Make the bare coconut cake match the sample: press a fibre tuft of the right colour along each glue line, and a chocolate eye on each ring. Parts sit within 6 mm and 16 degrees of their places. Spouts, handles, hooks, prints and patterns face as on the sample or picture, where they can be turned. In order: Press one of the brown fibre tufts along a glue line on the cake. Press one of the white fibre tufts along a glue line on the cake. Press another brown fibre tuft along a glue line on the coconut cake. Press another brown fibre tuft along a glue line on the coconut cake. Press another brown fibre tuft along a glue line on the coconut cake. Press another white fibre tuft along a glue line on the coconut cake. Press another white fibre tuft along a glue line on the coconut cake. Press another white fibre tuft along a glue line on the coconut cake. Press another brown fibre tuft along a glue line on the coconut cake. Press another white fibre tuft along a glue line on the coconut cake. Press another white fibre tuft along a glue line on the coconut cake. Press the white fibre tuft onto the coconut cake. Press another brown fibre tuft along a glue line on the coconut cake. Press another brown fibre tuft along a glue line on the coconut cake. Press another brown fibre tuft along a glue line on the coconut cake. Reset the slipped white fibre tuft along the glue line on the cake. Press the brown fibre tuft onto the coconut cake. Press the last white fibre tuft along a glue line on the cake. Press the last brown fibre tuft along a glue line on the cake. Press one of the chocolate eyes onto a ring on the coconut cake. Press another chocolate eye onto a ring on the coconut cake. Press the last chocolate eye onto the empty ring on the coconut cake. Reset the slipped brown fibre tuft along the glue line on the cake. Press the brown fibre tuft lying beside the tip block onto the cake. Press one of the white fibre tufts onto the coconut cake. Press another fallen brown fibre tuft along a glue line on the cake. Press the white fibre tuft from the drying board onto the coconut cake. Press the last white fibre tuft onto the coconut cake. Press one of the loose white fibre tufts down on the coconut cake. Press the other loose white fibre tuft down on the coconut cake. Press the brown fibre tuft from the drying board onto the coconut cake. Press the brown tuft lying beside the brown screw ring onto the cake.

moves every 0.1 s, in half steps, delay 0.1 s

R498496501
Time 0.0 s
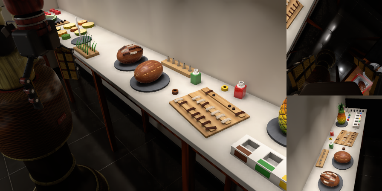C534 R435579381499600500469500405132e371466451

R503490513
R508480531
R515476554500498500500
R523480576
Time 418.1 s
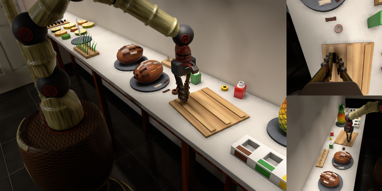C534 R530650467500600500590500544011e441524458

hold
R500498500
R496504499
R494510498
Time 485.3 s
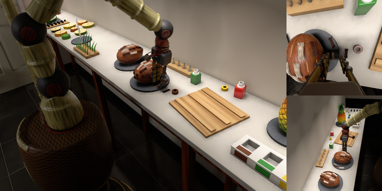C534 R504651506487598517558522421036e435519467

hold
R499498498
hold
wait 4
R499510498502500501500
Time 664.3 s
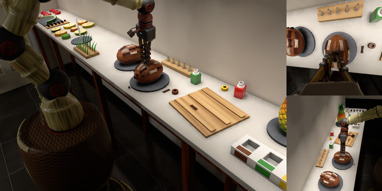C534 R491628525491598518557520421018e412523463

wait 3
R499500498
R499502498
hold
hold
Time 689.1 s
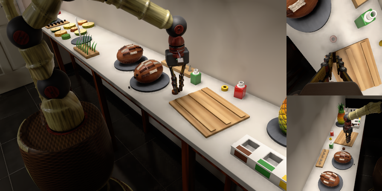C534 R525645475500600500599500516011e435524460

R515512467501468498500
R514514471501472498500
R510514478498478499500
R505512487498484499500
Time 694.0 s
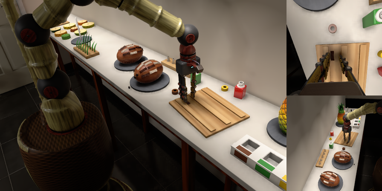C534 R534651469500600500590500544034e443528459

R493496496
hold
hold
hold
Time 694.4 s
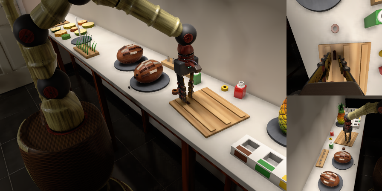C534 R533651469500600500590500544026e443528459

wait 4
R498496501
hold
hold
hold
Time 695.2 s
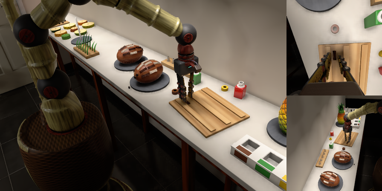C534 R533651469500600500590500544026e443527459

R503506503500500500482
R509514506
R507514506
R501508502
R498504499
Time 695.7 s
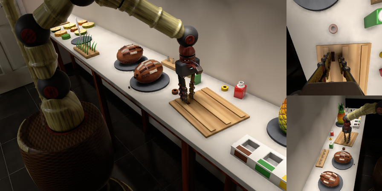C534 R534653470500600500590500544026e445529460

R496502499
R496502499
R498502499
R498502499
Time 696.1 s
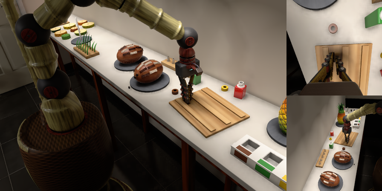C534 R534655470500600500590500544006e445529460

hold
R500498500
R501498502
R503498503
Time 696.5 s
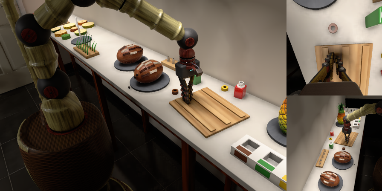C534 R534655470500600500590500544006e446530460

R503498503
R504498501
R504498501
R503498503
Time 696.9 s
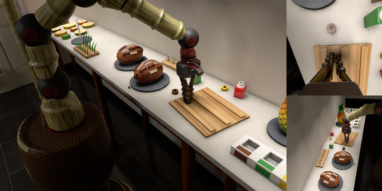C534 R535655471500600500590500544006e447530460

R503498503
hold
R500498500
R498492499
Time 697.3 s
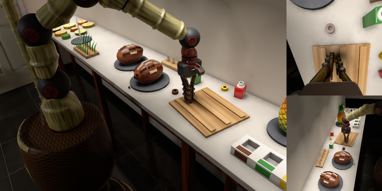C534 R536655471500600500590500544006e448530460

R498486499500500500507
R494480498
R493478496500500500513
R491482496
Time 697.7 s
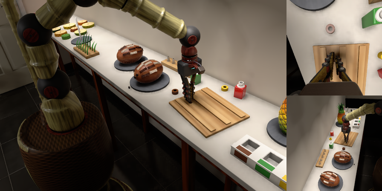C534 R536653471500600500590500544006e447530460

R493492496
R494498498
hold
R498496499
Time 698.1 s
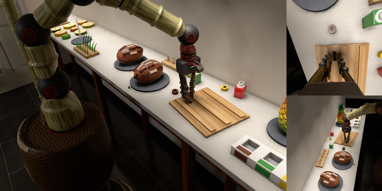C534 R535652470500600500590500544019e445529460

hold
hold
R500504500499500502500
R500512500497500503500
R500516500
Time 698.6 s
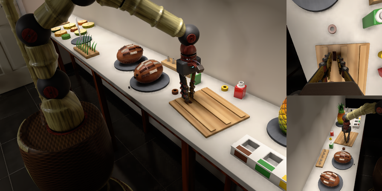C534 R535653470498600499590502544019e447529460

R498512499
R496508499
R496504499
R498502499
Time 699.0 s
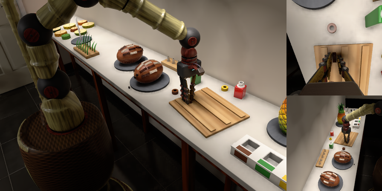C534 R535656470498600499590502544019e448530460

Re508512500
hold
hold
R498496499500500500497
hold
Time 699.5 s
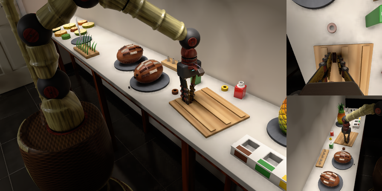C534 R535656470498600499590502544019e448531460

hold
hold
hold
hold
hold
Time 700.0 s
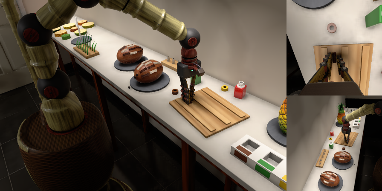C534 R535656470498600499590502544016e448531460

R498496499500500500493
hold
hold
hold
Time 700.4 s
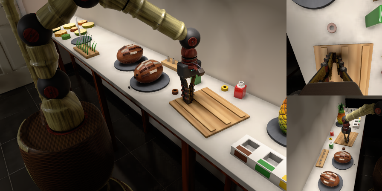C534 R535656470498600499590503544011e448531460

hold
R498496501500500500497
hold
hold
hold
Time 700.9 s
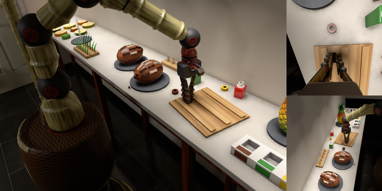C534 R535656470498600499590503544011e448531460

R498488499
R498478501500502500500
R494462509498510499500
R486452521496518501500
R480446536495524503500
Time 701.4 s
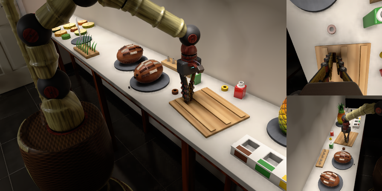C534 R534650472498600498592503539011e445528461

R475450547493528502500
R474456553493532502500
R472462553493534502500
R472466551493534504500
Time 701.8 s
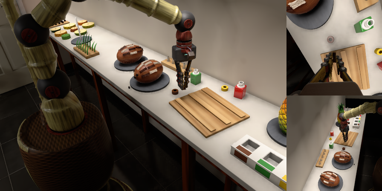C534 R529640482495600493598506518011e440525465

R472470551493534504500
R474472551493534502500
R475474549493534502500
R475476549493534504500
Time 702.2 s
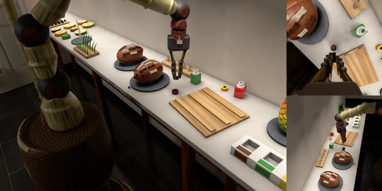C534 R525635492492599489600508495011e439524468

R475478547493534504500
R475480547493534502500
R473482549493534502500
R473482549493534502500
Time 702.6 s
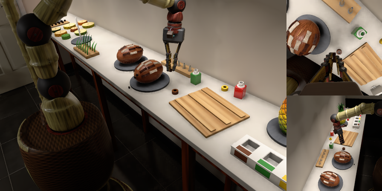C534 R519630505486598485594508466011e439524474

R473482549493534502500
R472484551493534504500
R469484554493534504500
R469486556493534502500
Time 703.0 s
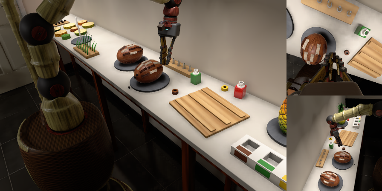C534 R513627516480597484581507442011e440525479

R466488557493534502500
R464492557493532502500
R466496551495528503500
R470504538497522503500
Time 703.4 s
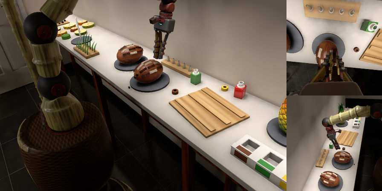C534 R506625530475595483565503424011e441526485

R476510521498514501500
R486510507500508500500
R494504500502504501500
R499500498
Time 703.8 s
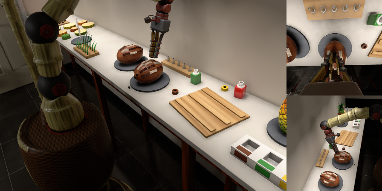C534 R502628534473595484557502418011e441526486

hold
hold
hold
hold
